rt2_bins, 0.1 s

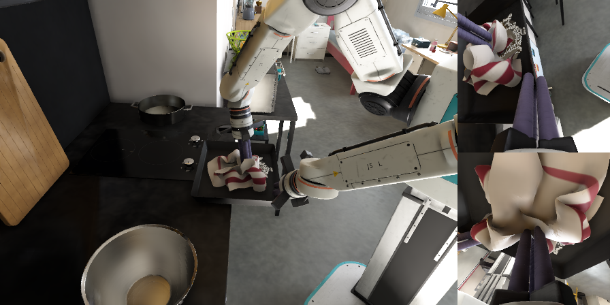R 306 -511 32, 1 26 -96, 40 -88 -24, 9. L 322 -364 20, -31 -60 -73, -67 69 -28, 9. Camera 856 -11 570, -56 -60 -56, -74 67 3

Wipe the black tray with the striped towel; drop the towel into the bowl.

0 117 124 127 128 128 128 244 128 128 128 128 128 128 254
